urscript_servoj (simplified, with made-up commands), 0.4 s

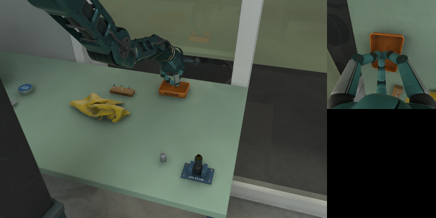R joints -6 29 42 -39 -22 -127, 633 28 40, 26 1 -97, -93 26 -24, 1, tips 0 -10 152, 6 4 153, -9 5 152. Torso joints 833. Base. Camera -250 -445 708, 67 40 -62, 50 -87 -3
servoj([-0.1023, 0.5026, 0.7318, -0.6845, -0.3901, -2.2176])
rq_move(253)
set_thumb([0.000, -0.010, 0.152])
set_index([0.006, 0.004, 0.153])
set_middle([-0.009, 0.005, 0.152])
set_torso([0.833])
set_base([0.000, 0.000, 0.0000])

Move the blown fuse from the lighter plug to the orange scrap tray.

servoj([-0.1029, 0.5157, 0.6845, -0.7435, -0.3650, -2.1550])
rq_move(255)
set_thumb([0.000, -0.004, 0.149])
set_index([-0.002, -0.002, 0.148])
set_middle([-0.001, -0.001, 0.147])
set_base([0.000, 0.000, -0.0001])
